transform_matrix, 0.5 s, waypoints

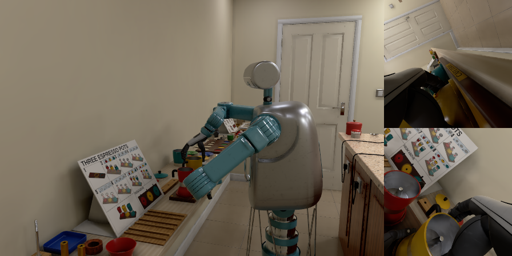R 437 -48 152, 0 0 -100, 96 29 0, 75, tips 15 3 125, 24 93 126, 6 93 125. L 434 -43 44, 89 -30 -34, 31 95 0, 76, tips 15 -3 125, 23 -96 127, 6 -92 126. Base. Camera -18 1403 551, 30 -94 -16, -95 -31 0
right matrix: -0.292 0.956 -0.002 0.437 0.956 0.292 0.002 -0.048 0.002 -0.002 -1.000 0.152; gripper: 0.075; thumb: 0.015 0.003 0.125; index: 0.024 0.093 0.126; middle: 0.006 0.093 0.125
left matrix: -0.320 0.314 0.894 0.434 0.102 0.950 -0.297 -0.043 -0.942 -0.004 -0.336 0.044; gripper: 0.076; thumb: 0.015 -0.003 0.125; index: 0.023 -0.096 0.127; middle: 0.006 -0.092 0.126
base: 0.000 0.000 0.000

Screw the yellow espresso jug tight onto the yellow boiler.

right matrix: 0.711 0.703 -0.003 0.439 0.703 -0.711 -0.003 -0.048 -0.004 0.000 -1.000 0.146; gripper: 0.060; thumb: 0.019 0.044 0.119; index: 0.022 0.074 0.126; middle: 0.006 0.072 0.123
left matrix: -0.320 0.315 0.894 0.434 0.108 0.949 -0.295 -0.045 -0.941 0.002 -0.338 0.043; gripper: 0.062; thumb: 0.015 -0.045 0.118; index: 0.022 -0.085 0.128; middle: 0.007 -0.070 0.122
